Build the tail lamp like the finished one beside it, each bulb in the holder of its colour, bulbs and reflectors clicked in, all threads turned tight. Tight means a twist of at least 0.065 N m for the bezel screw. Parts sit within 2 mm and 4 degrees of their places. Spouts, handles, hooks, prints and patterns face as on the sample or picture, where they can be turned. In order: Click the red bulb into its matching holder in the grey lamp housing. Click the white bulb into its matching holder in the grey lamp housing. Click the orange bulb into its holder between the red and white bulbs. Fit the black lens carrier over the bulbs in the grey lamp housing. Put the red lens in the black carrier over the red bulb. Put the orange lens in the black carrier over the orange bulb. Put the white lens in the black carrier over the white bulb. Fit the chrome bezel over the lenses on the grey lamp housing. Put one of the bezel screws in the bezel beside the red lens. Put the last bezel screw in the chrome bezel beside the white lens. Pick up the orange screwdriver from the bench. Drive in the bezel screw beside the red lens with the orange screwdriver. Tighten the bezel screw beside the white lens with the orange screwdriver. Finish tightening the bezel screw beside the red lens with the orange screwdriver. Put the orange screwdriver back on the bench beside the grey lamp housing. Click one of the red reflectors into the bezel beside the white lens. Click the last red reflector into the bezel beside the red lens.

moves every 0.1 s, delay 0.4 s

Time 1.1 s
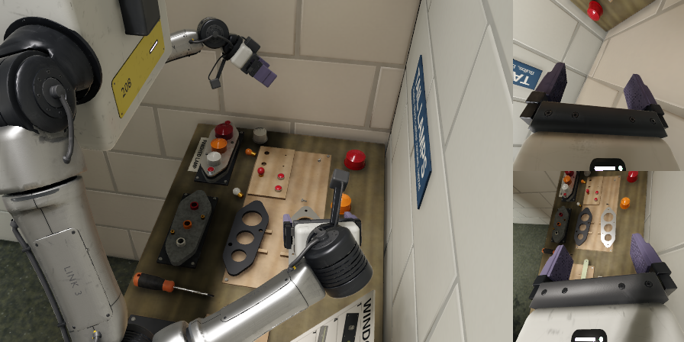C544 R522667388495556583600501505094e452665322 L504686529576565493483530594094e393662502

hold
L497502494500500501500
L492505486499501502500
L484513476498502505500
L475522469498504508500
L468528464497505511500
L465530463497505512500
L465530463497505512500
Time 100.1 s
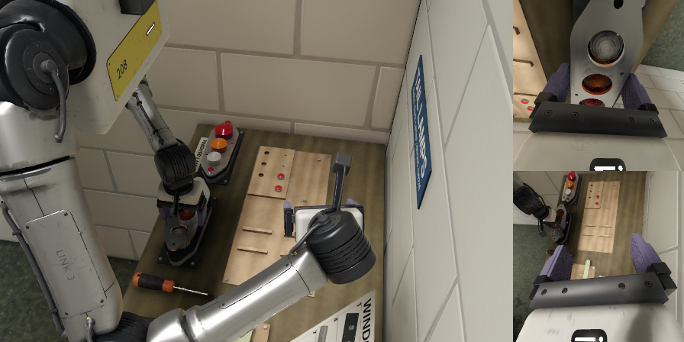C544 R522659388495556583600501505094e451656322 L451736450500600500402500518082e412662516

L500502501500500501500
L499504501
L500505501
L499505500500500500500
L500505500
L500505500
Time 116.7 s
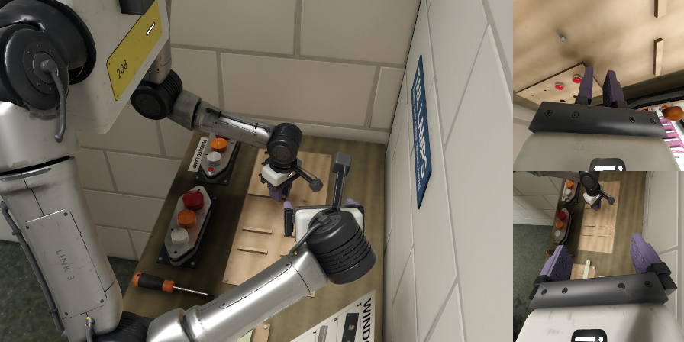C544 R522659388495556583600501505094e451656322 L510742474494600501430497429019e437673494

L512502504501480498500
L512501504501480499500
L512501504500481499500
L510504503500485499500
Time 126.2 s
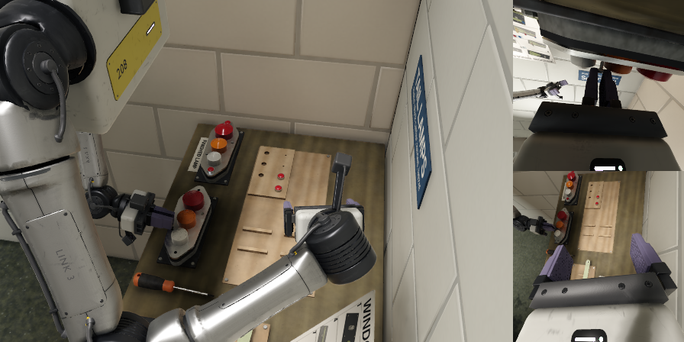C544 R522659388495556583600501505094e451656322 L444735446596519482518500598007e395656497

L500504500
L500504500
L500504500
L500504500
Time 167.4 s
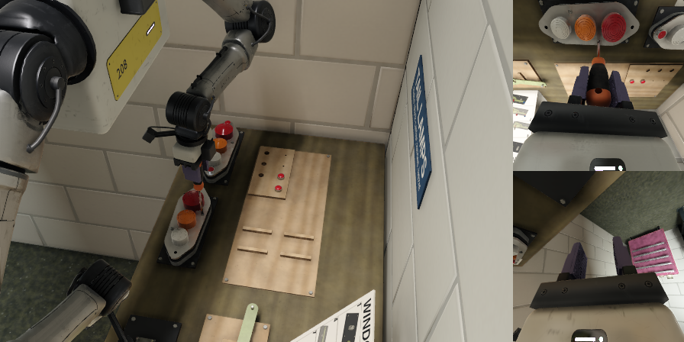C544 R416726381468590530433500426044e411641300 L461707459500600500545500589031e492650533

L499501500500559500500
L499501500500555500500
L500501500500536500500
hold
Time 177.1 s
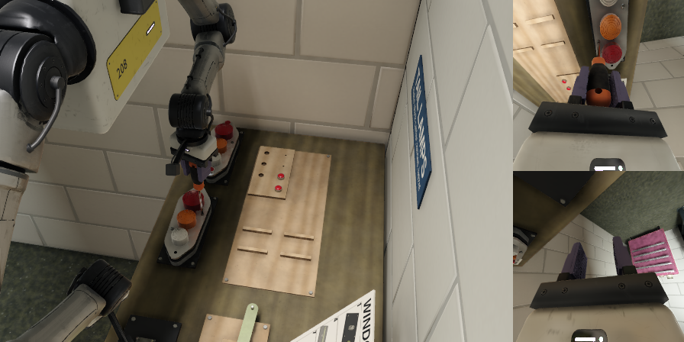C544 R416726381468590530433500426044e411641300 L461707459500600501419500559031e470655539

L499502499500544501500
L499502499499530501500
L499502500499522500500
L499502500499521500500
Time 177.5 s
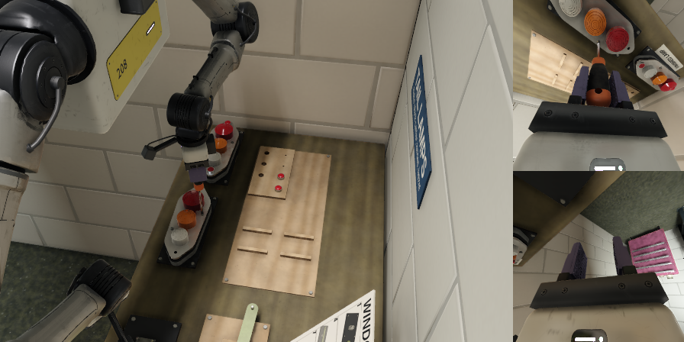C544 R416726381468590530433500426044e411641300 L461707459500600501498499600031e487651535

L499502499500520501500
L499502499500523501500
L499502499499536501500
L498502500499549501500e531488480
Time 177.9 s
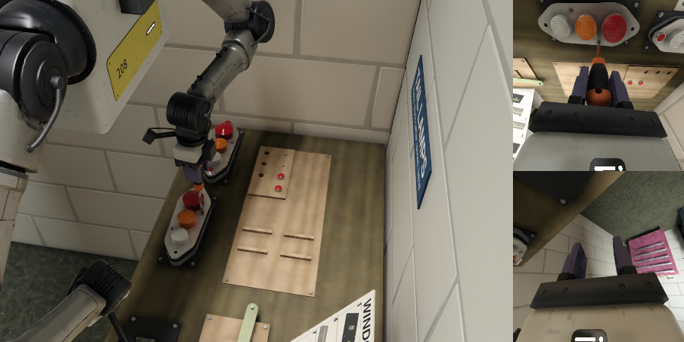C544 R416726381468590530433500426044e412641300 L461707458500600501535499594031e492650533

L498502500499557501500
L498502499500559501500
L498502500500560501500
L499502500500556501500
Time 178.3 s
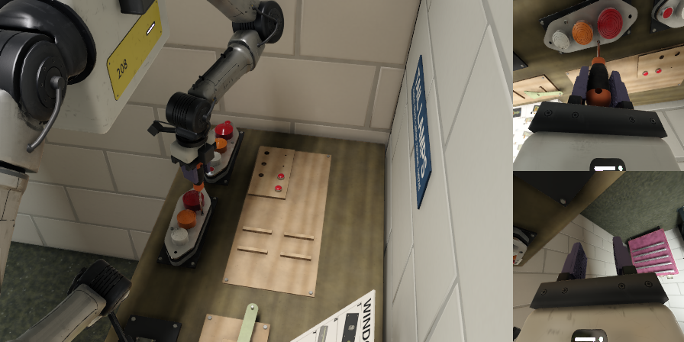C544 R416726381468590530433500426044e412641300 L461707458500600501566499575031e498648529

L499502501499537501500
L499502501500517501500
hold
hold
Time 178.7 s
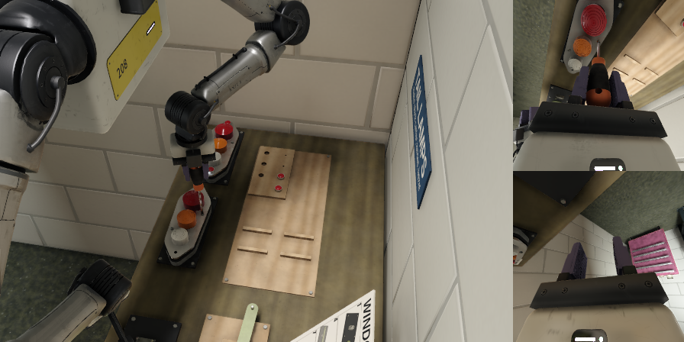C544 R416726381468590530433500426044e412641300 L460707458500600501600500506031e513642517

L499498500500498501500
L499494500500492501500
L499494500500474500500
L500497500500457500500
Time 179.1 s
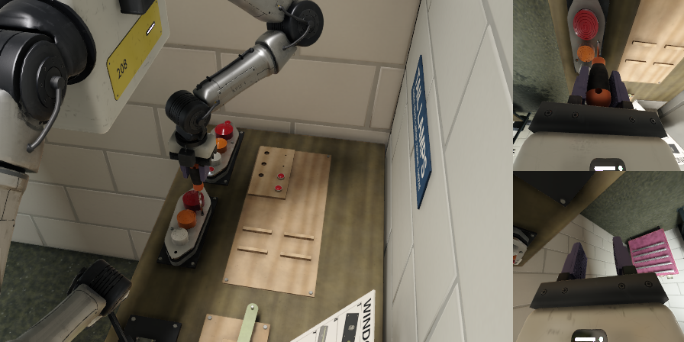C544 R416726381468590530433500426044e412641300 L460707458500600501597500475031e518639512

L500500500500448500500
L501500500500446500500
L501500500500445499500
L500499500500445499500
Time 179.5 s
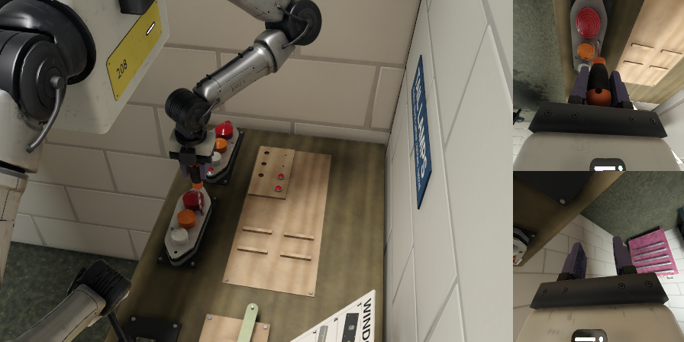C544 R416726380468590530433500426044e411641300 L460705458500600501600500490031e516640515

L500499501500445499500
L501500501500445500500
L501500501500446500500
L500500500500446500500
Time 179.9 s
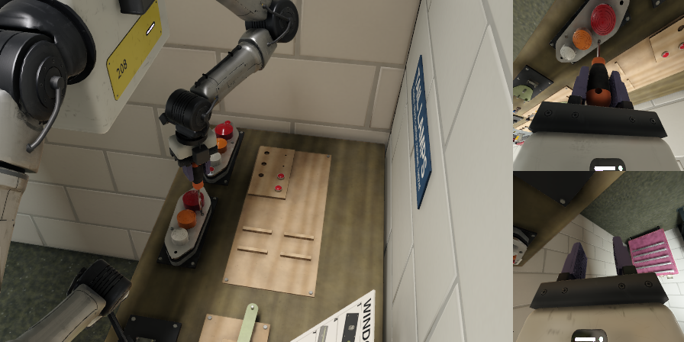C544 R416726381468590530433500426044e412641300 L461705458499600501579500561031e503645526

L500500500500446499500
L500500500500445499500
L499500500500446500500
L499499501500445500500
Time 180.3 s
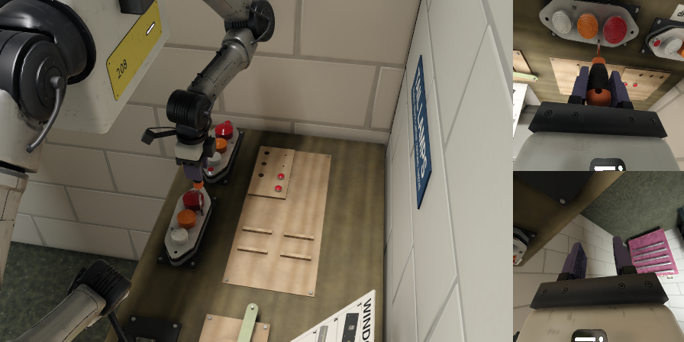C544 R416726381468590530433500426044e412641300 L461705458499600500514500599031e490650534

L500499501500446500500
L500500500500446500500
L500500500500446500500
L499500500500445499500
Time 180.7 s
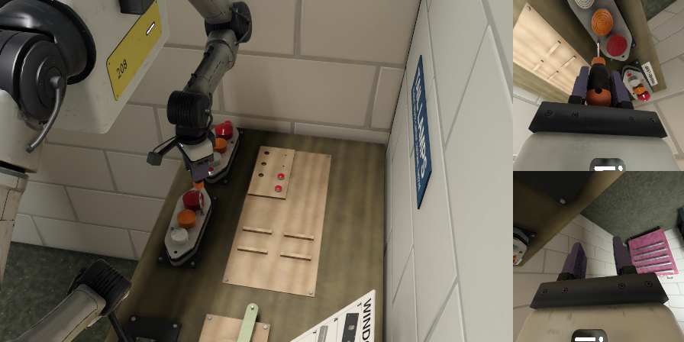C544 R416726381468590530433500426044e412641300 L461705458500600500440500580031e477653538

L499499500500445499500
L499500500500445500500
L500500500500446500500
L499500500500446500500
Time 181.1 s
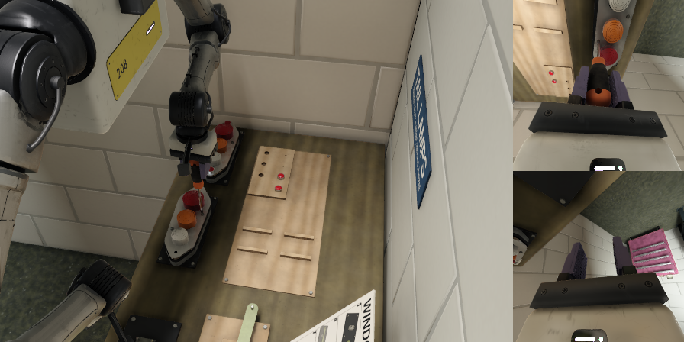C544 R416726381468590530433500426044e412641300 L461705459499600500401499516031e463656540

L499499499500445500500
L499499500500449500500
L500499500501467500500
L500500500
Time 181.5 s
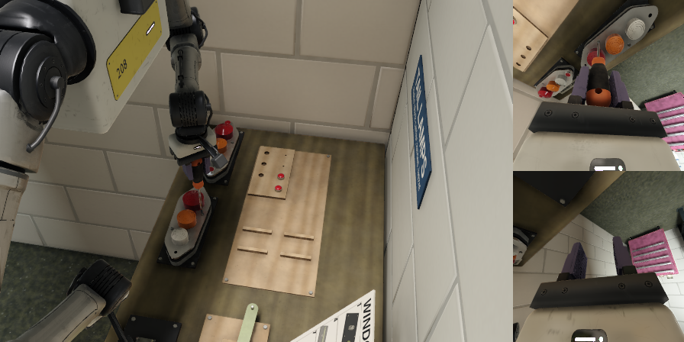C544 R416726381468590530433500426044e412641300 L460705459500600500418500442031e447658539

hold
hold
L500501500
L501502500
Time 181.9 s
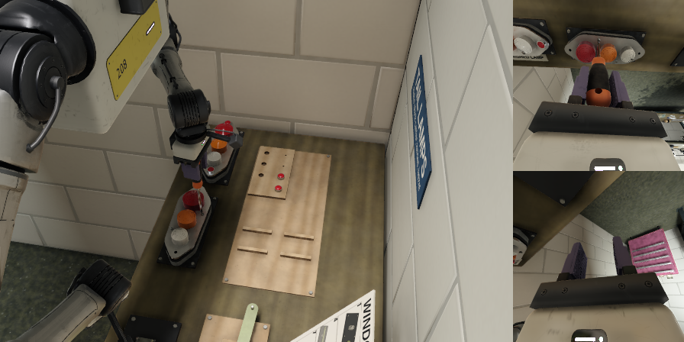C544 R416726381467590530433500426044e412641300 L460705459499600501472500404031e431658535

L501504500
L501505500500504500500
L500504500500522500500
L500502500500543500500
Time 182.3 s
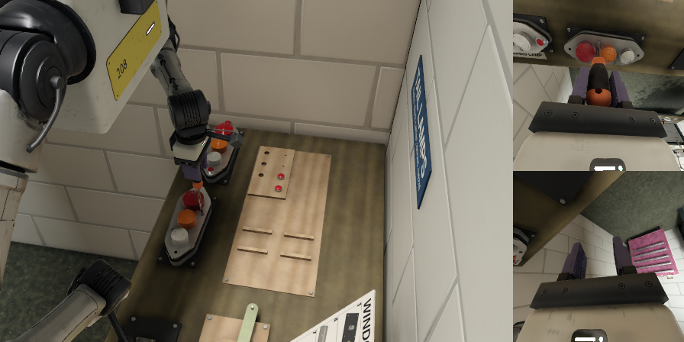C544 R416726381468590530433500426044e412641300 L460706459499600501473501404031e431659534

L500499500500492500500
hold
hold
L501500500
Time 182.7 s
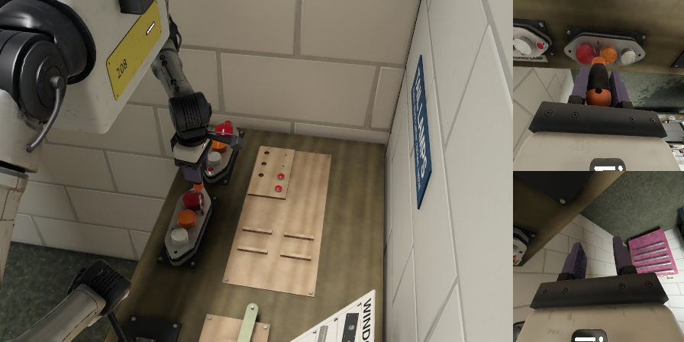C544 R416726381468590530433500426044e412641300 L460707459499600501463501407031e433659535

hold
L500500500
L500501500
L500502500500496500500
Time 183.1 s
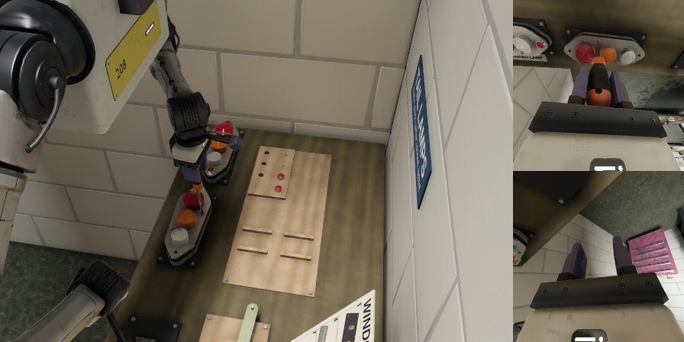C544 R415726380467590530433500426044e411641300 L460707458500600501470501405031e431659534

L500502500500478500500
L500502499500459499500
L499502499500449499500e457498479
L500502499500447499500
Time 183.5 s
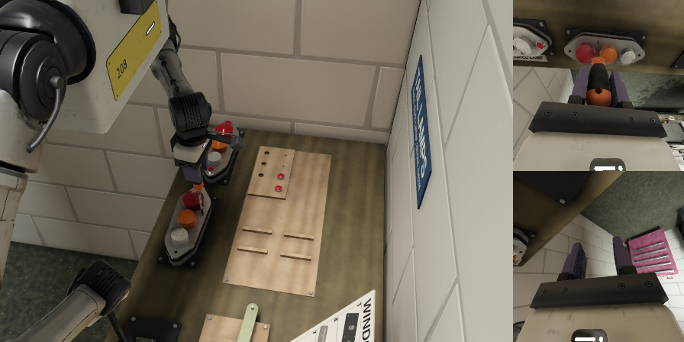C544 R416726381468590530433500426044e412641300 L460707459499600501470501405031e431659534

L501502500499447500500
L500502500499446499500
L500502499500446499500e456492461
L501502499500447499500
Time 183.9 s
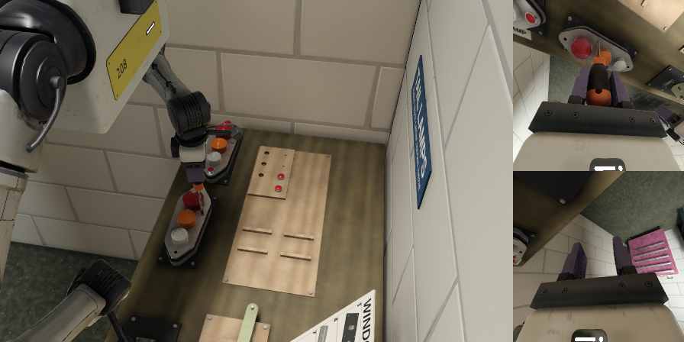C544 R416726381467590530433500426044e412641300 L460707458500600501525501403031e416658526

L501502499499447500500
L501501500499447499500e465487448
L501501499500447499500
L501501500500446499500e475484444
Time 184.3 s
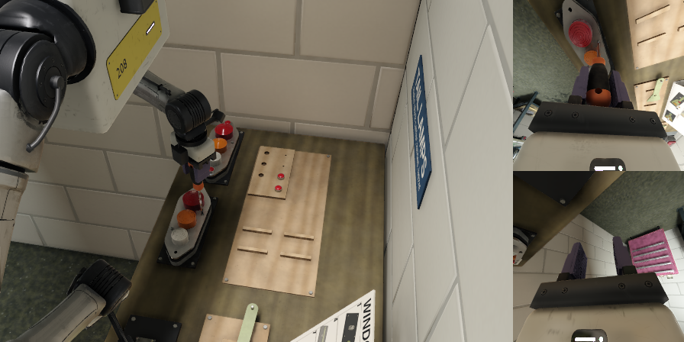C544 R416726381467590530433500426044e412641300 L460707458500600501579500439031e402656515

L501501500500445499500e484487458
L501501500499450499500e493493480
L501501500499469499500e499498495
hold
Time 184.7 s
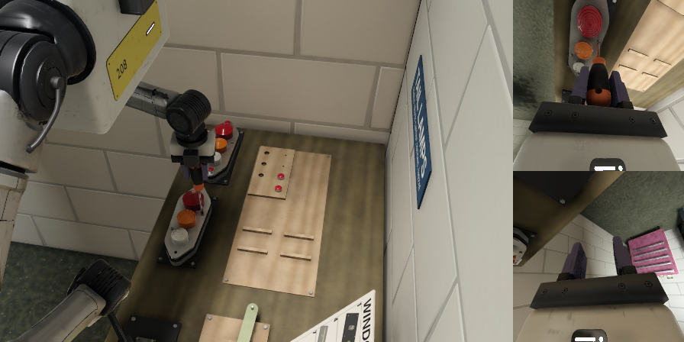C544 R416726381467590530433500426044e412641300 L461707458500600501600500506031e388652494

L501497499
L501494499
L501493500
L500495500500500500500
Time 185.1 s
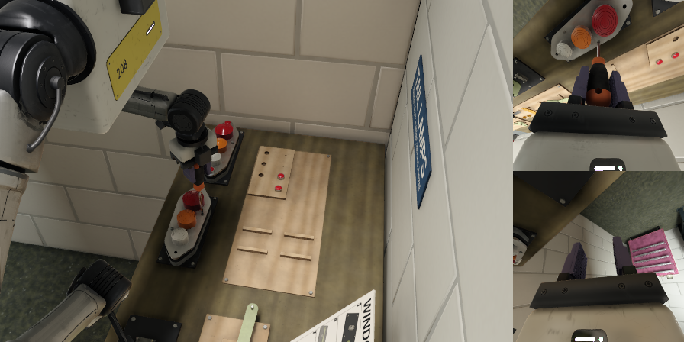C544 R416726381468590530433500426044e412641300 L461707458500600501576500564031e384648483

hold
hold
L500492500
L499484499
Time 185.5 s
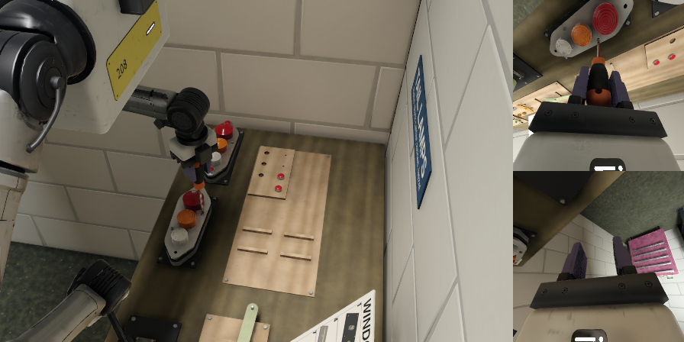C544 R416726381468590530433500426044e412641300 L461705458501600500575499566031e384648483

L490481493e492492503
L479485486e486486507
L469491480e481479507
L464497477499500500500e480477507
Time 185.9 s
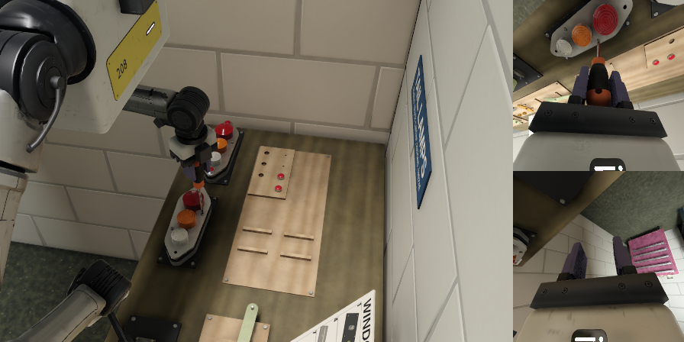C544 R416726381468590530433500426044e412641300 L461704458500600501575499566031e384648482

L467504479e484480506
L475510484
L487513491
L496513497
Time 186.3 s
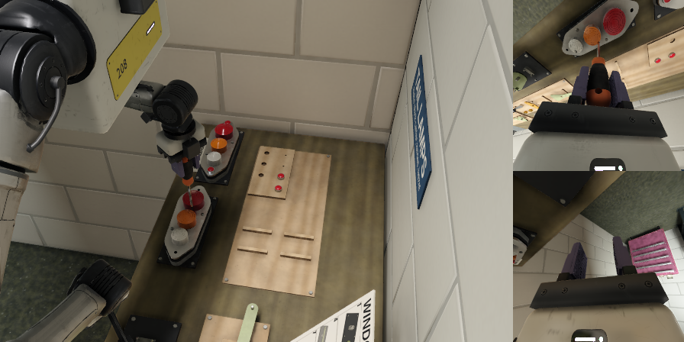C544 R416726381468590530433500426044e412641300 L454698453500600501575499566031e378642484

L500508501
hold
L500500500
hold
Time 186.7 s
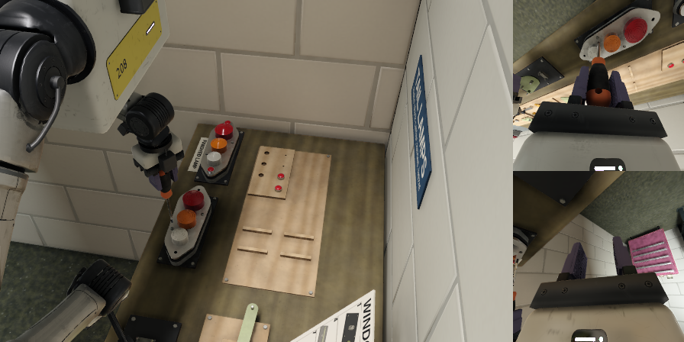C544 R416726380468590530433500426044e412641300 L443702446500600500575500566031e374636485

hold
L499504499
L498508499
L499509499
L500506500500504500500
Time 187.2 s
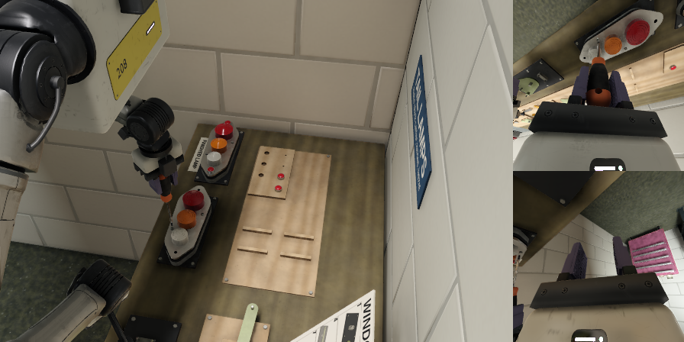C544 R416726381468590530433500426044e412641300 L443704446500600500575500566031e374637485

L500504499500523500500e512515525
L499504499500544499500e524524545
L499504500499556500500e533528553
L499503500499559500500e538527551
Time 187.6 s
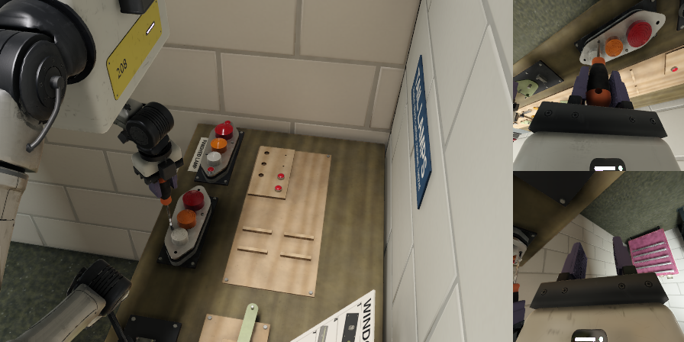C544 R416726381468590530433500426044e412641300 L443706446500600500576500566031e374637485

L499503500499559500500
L499503500499559499500e545523542
L499503500499559499500
L499503500500559500500e551520533
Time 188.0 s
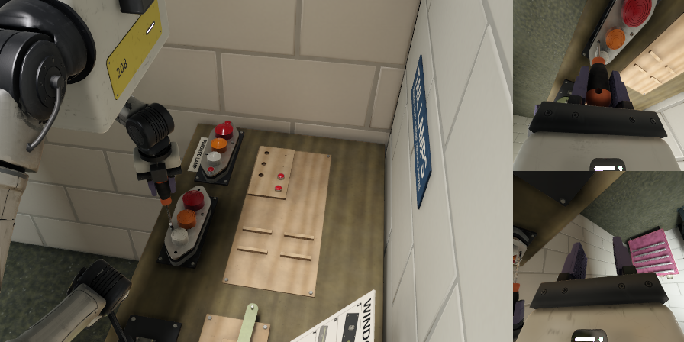C544 R416726381468590530433500426044e412641300 L442706446500600500599500512031e382645499

L500503500500559500500
L500503500500559500500
L500503501499559500500e552512520
L500503501499559499500
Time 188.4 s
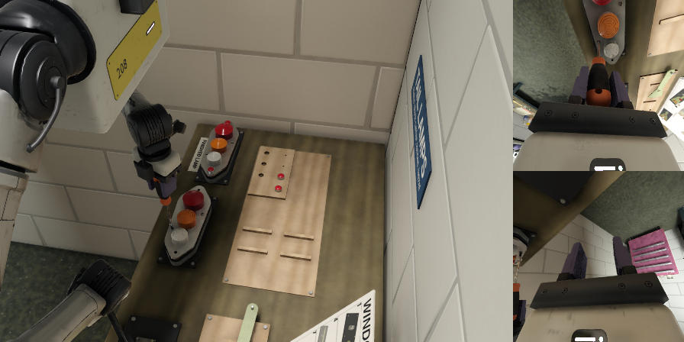C544 R416726381468590530433500426044e411641300 L442706446500600500576500435031e399654515

L500503501499559500500
L500503500500559499500e551507508
L500503500500559499500
L501503500499559500500
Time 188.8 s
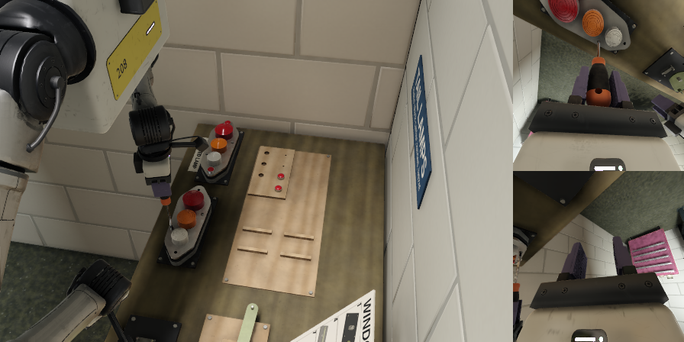C544 R416726381468590530433500426044e412641300 L442706447500600500494500400031e424662526

L501503500499559500500
L500503500499559499500e548502496
L500503499499559499500
L501503499500559500500
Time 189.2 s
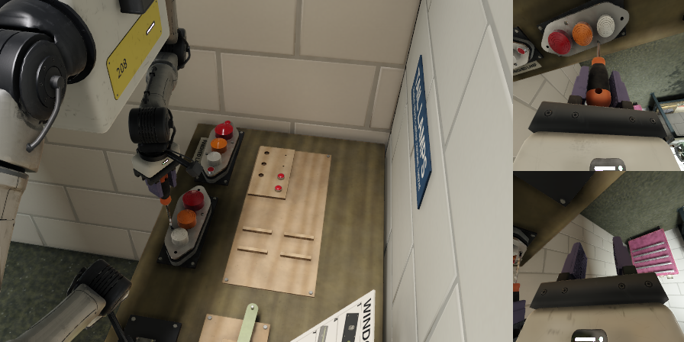C544 R416726381468590530433500426044e412641300 L442706447500600500430500429031e439664528

L501503499500559500500
L500503499499559500500
L500503499499559500500e546494483
L500503499499559500500
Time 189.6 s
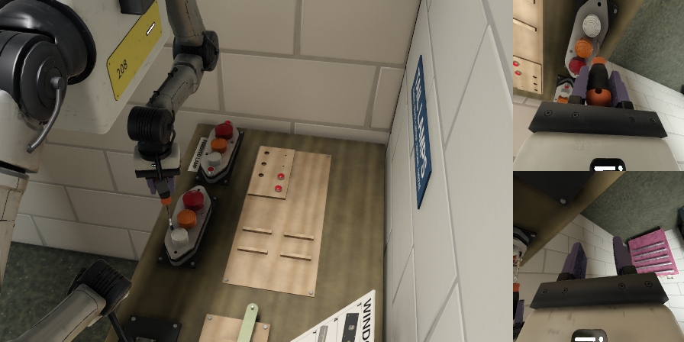C544 R416726381468590530433500426044e411641300 L443706447500600501401500513031e462665525

L500503499499560500500
L499503499499559500500
L499503499499559500500
L499503499499559500500
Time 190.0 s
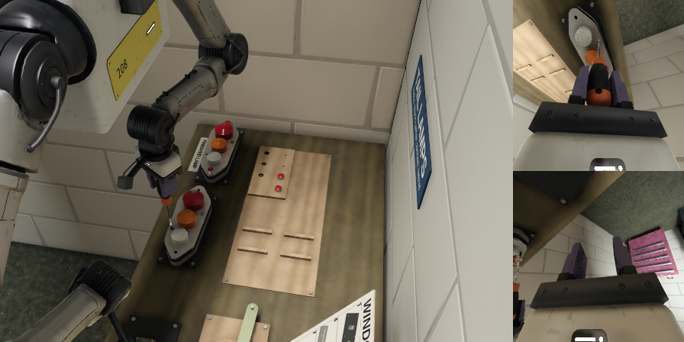C544 R416726381468590530433500426044e411641300 L443706447500600501442499581031e480663519

L499503499499559500500
L499503499499559500500
L499503500500559500500e521489476
L499503500500559500500e508495490
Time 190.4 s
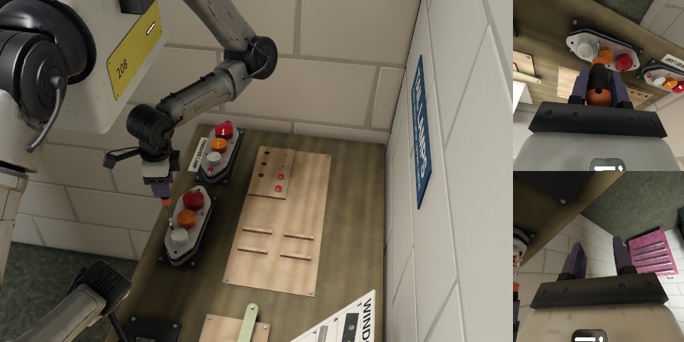C544 R416726381468590530433500426044e412641300 L443706446500600501520499598031e496659507

L499503500499559500500e500500500
L499503500500559500500e500501501
L499503500500558501500e503498497
L499503500500559500500e514491480
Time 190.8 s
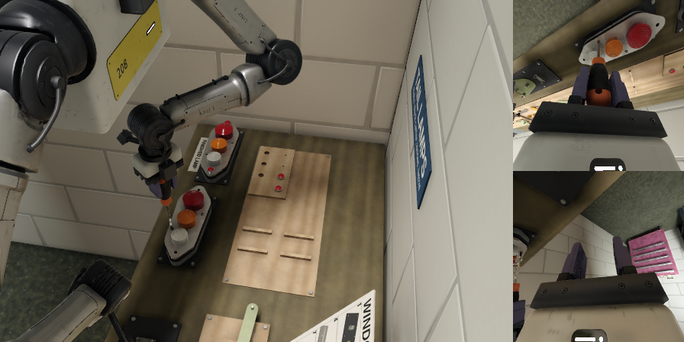C544 R416726381468590530433500426044e412641300 L443706446501600500585499552031e506654497

L499503500500559501500
L500503500500555500500
L500503501500536500500
L500503501500516500500
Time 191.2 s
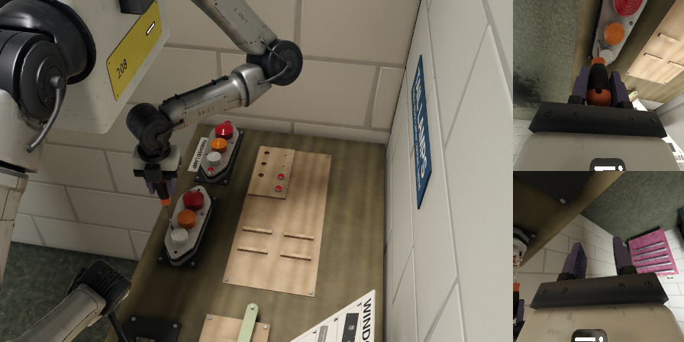C544 R416726381468590530433500426044e412641300 L442706446501600500596499473031e508653494

hold
hold
L500498500500496500500
L500494500500490500500
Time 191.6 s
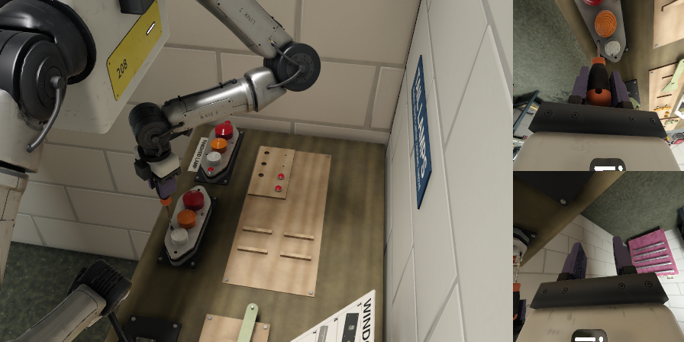C544 R416726381468590530433500426044e412641300 L442706446500600500571500429031e515647481

L500494500500472500500e488512528
L500497500500454500500e478520544
L499499501499443500500
L500499500499441500500
